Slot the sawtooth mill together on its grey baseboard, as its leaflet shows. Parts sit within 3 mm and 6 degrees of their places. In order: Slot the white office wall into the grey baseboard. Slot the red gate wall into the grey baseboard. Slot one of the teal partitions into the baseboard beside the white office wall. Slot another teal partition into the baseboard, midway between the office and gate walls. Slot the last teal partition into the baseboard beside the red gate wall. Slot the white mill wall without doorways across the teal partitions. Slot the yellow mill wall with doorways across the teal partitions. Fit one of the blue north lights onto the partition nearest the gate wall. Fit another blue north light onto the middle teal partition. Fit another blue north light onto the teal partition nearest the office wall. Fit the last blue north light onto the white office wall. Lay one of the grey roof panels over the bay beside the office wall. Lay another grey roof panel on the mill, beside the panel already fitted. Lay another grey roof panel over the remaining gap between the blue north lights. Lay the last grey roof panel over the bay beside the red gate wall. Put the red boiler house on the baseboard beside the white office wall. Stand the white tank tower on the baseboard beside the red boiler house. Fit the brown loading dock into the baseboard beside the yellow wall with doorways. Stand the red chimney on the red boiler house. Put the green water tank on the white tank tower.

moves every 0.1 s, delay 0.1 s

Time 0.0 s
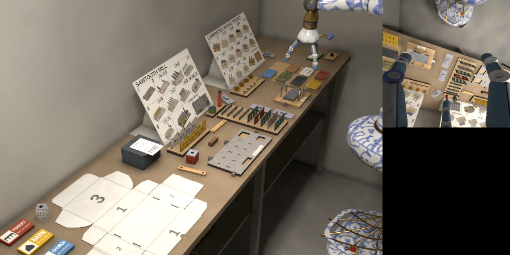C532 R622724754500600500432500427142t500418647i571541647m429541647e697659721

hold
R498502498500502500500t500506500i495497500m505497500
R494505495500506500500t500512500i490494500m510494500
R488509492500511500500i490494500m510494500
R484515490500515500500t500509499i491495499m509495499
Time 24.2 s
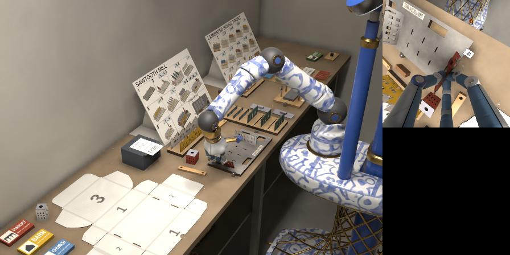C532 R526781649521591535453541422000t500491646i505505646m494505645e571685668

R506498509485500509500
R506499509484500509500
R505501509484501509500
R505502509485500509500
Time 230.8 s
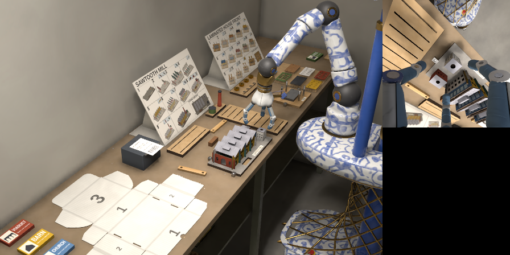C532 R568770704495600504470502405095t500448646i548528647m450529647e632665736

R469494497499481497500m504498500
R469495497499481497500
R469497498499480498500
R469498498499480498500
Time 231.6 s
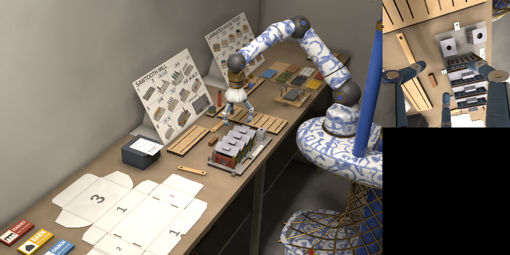C532 R542766702503600499527498404090t500447646i547527647m454527647e607684744

R469503497498481499500
R470505498497481499500
R471508498497481499500e475529493
R472511498497481499500
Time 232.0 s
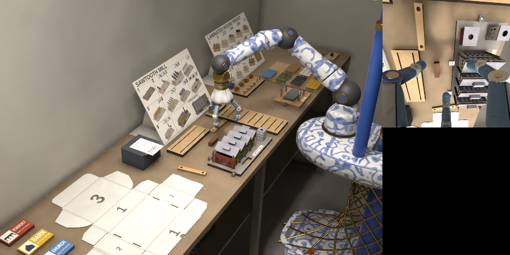C532 R529768701506600497553494415090t500447646i546527647m454527647e596695741

R474516498497481499500
R478519498497481500500
R485521499497483500500
R491520499497486500500
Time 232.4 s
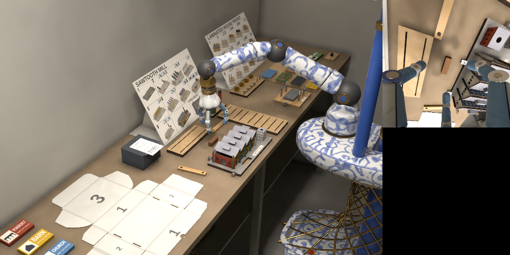C532 R518774700510599494574488434090t500447646i546527647m454527647e586707736

R496515500498490500500
R498509500499494500500
R500505500
hold
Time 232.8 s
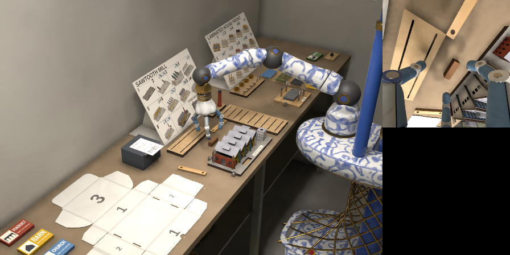C532 R516781700512599493584486447090t500447646i546527647m454527647e583713735

hold
hold
Rt500511500i501500500m499501500
Rt500513502
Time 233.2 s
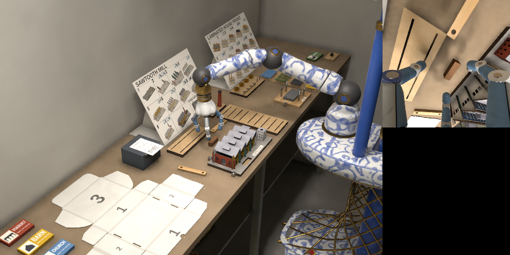C532 R516781700512599493584486448089t500449647i547527647m454527647e583713735

Rt500510503
Rt500509503m499500500
Rt500512501
Rt500514500
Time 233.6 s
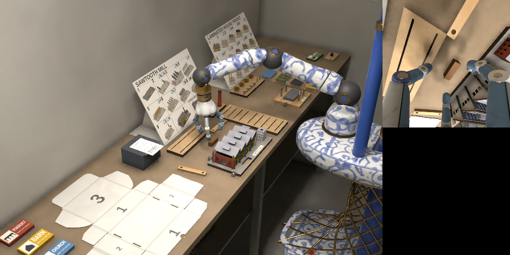C532 R516781700512599493584486448082t500461650i547527647m453527647e583713735

Rt500515499
Rt500515498
Rt500514497
Rt500509498
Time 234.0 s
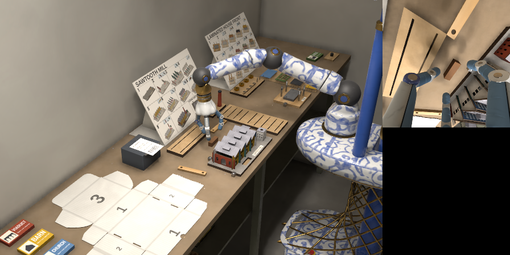C532 R516781700512599493584486448070t500480648i547527647m453527647e583713735

hold
hold
R500503500500499500500t500503500i497499500m503499500
R500508500500498500500t500505500i496498500m504498500
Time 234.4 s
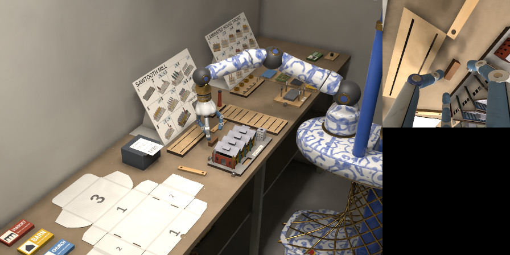C532 R516782700512599493584486448065t500486647i547527647m453527647e583713735

R500512500t500505500i496498500m504498500
R500514500t500505500i496498500m504497500
R500513501t500505500i496498500m504497500
R500511500t500504500i496498500m504497500
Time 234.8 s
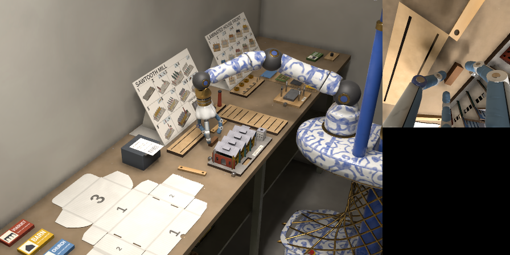C532 R516787700512599493585486449055t500492647i543525647m458524647e582715735

R500507500t500503500i496498500m504498500
R500505500i496498500m504498500
Ri496498500m504498500
Ri496497500m504498500
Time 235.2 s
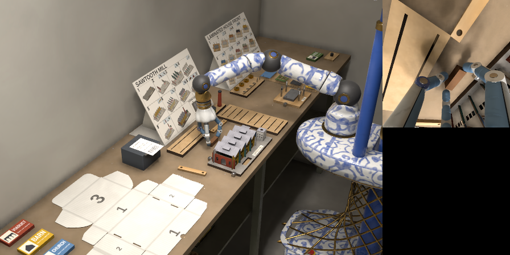C532 R516790700512599493585486449046t500496647i538522647m462522647e582716736

Ri496497500m504498500
Ri496497500m504498500
Ri495498500m504498500
Rt500502499i497499500m502499500
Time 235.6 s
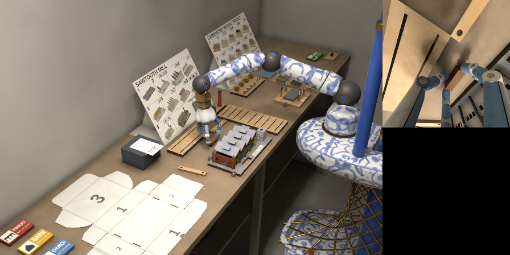C532 R516790700512599493585486449040t500496647i535519647m465520647e582716736

Rt500506497i492496498m508496498
Rt500510494i486493496m514493496
Rt500511493i482491494m518491494
Ri483493495
Rt500505497
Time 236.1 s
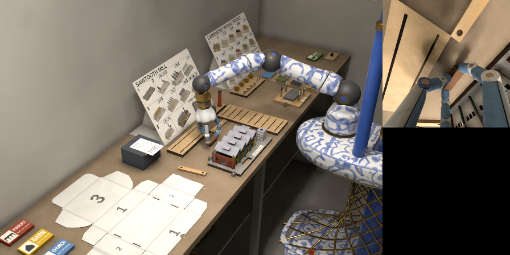C532 R516790700512599493585486449036t500503643i533516646m467516646e582716736

hold
hold
R500494500501503500500t500506496
R501488500502506501500
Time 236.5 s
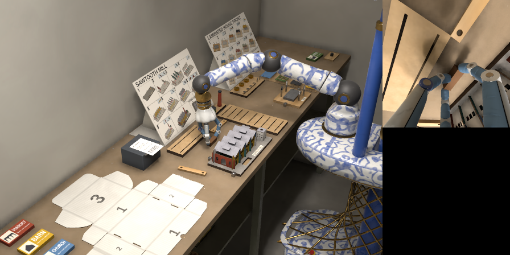C532 R516790700512599493585486449035t500503643i533516646m467516646e582716736

R502483499502510501500
R503481498503515501500m517495496e505488501
R503480497503518501500
R505479496503519502500
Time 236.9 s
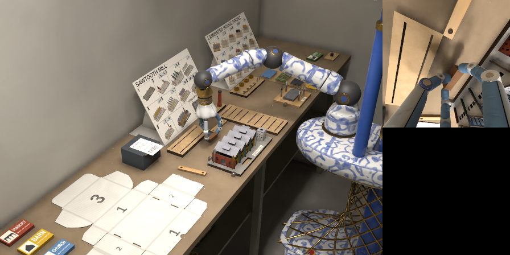C532 R516784700510599495577489437035t500503643i533516646m467516646e584712736

R507479494504519502500
R508480493504519501500i483495495
R508482491503519501500
R510483490502519502500
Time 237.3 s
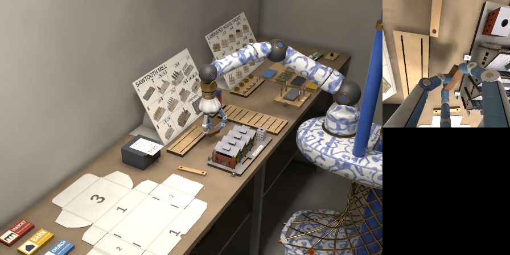C532 R518775697506600498556495417036t500503643i533516646m467516646e587704735

R512484489502519503500
R513485488502519502500
R513487487502519502500e509484495
R513488487502519502500e509485495
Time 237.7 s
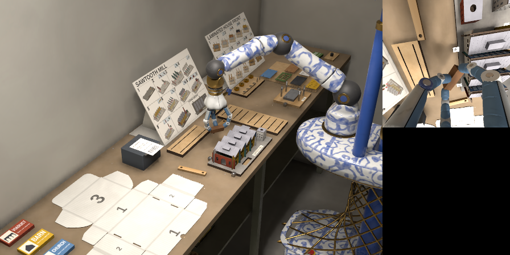C532 R523768693502600500530500405036t500503643i533516646m467516646e592695733

R513489487502519503500e510484494
R514490486502519503500
R515491485501519503500
R515492485501519503500t500505497
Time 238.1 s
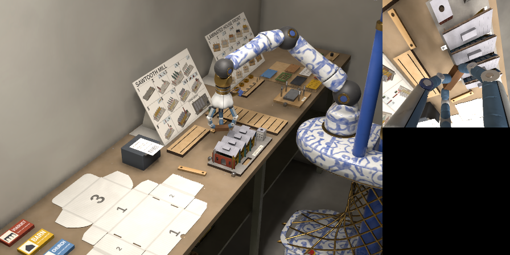C532 R529763687498600504502504400036t500503643i533516646m467516646e596688730

R515493486501519503500
R515494486501519503500
R516494485501520504500
R516494484500519504500m518495495
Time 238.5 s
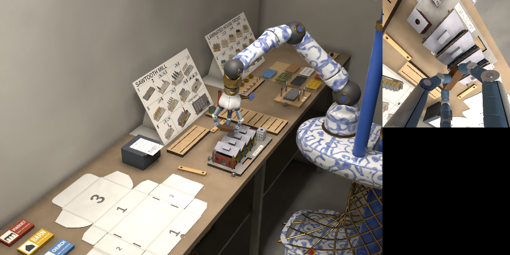C532 R535760681494600506474505404036t500503643i533516646m467516646e601681726

R516493485500519504500i482496495
R515493485500519504500
R515494484500519504500
R515494485500519504500e511490489
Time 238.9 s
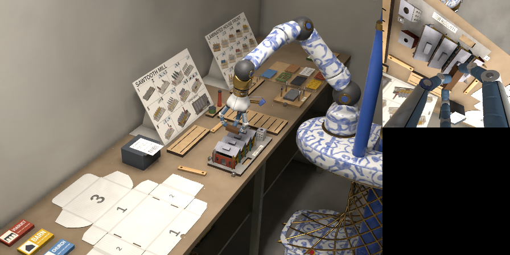C532 R541758674490599509447502415036t500504643i533516646m467516646e607674720

R515494485499519504500
R515493485499519504500
R516494485499519505500
R516494485499518505500
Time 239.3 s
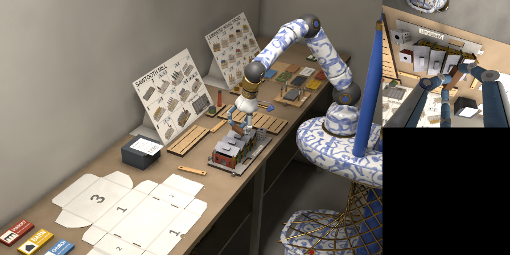C532 R549755667486598512423497436036t500504643i533516646m467516646e614669713

R515497485499518505500
R514500485499519505500m518496495
R513507487498519505500
R511513490498519505500
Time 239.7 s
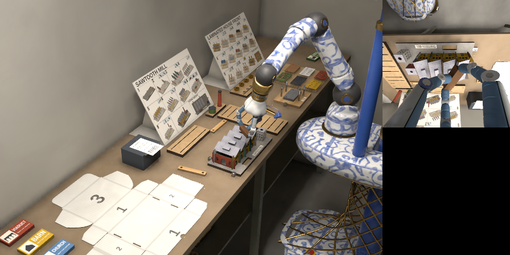C532 R554754661483597515410491457036t500504643i533516646m467516646e618666709

R508518493498518506500
R505520494498518506500
R504521496498518506500
R503522497497519506500
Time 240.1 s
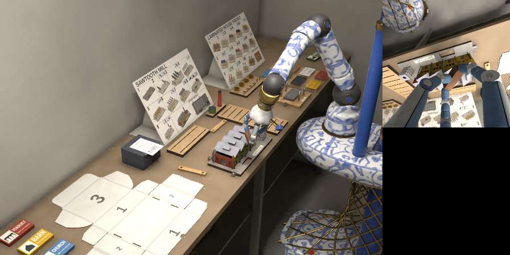C532 R558761657479596517403482483036t500503643i533516646m467517646e618666704

R502521498497519506500
R502521498497518506500
R501521498497518507500
R501521499497518507500e493506491
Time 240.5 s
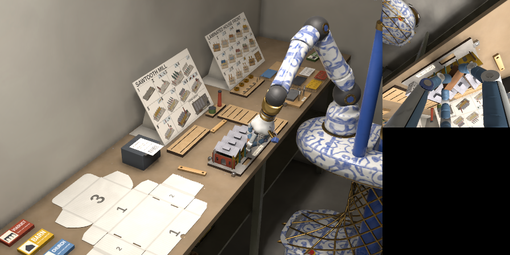C532 R559770656476595520404474511036t500504643i533516646m467517646e616668700

R501521500497517507500e492506492
R500520500497516507500
R500517500497514506500m519496495
R500513500497511505500
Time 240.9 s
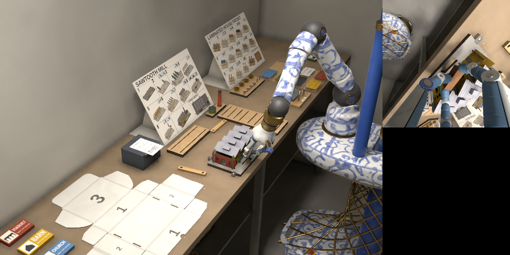C532 R559780656472593523413465536036t500504643i533516646m467517646e612670695

R498510502498507503500
R496508503
hold
R499501501
